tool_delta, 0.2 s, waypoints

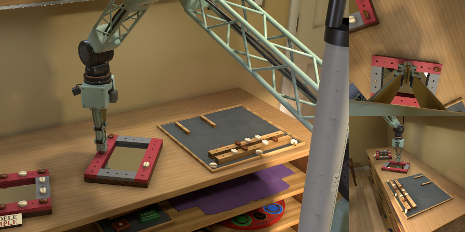R -243 836 1511, 0 100 0, 16 0 99, 0. Camera 1681, 0 43 90, 100 -1 0

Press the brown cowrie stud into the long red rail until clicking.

R491502495500500502500
